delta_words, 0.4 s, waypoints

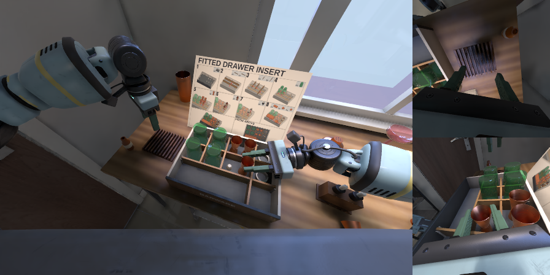R 134 409 217, -94 33 6, 6 -1 100, 41. L -196 344 345, -6 100 -1, -65 -4 75, 67. Base. Head 0 52. Camera 493, 0 79 62, 100 0 0

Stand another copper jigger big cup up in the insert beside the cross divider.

R down 2 tipaway 0 open 12 L right 0
